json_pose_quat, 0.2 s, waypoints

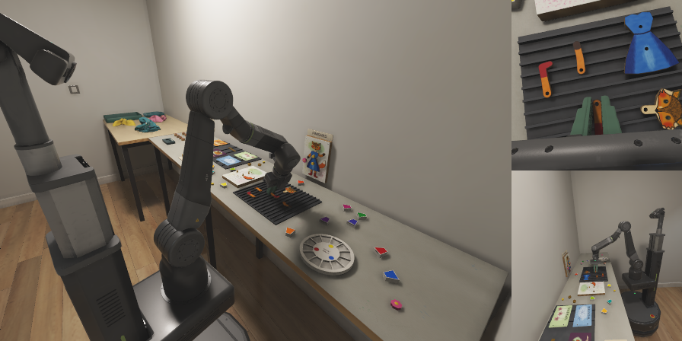R 524 26 836, 12 45 -88, 96 -27 0, 12. Base. Camera -177 -565 1342, 65 64 -40, 70 -72 -1
{"arm": {"position": [0.524, 0.026, 0.836], "rotation": [0.149, -0.772, -0.587, -0.191], "gripper": 0.012}, "base": [0.000, 0.000, 0.000]}

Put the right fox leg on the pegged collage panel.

{"arm": {"position": [0.526, 0.038, 0.858], "rotation": [0.141, -0.795, -0.556, -0.197], "gripper": 0.008}}
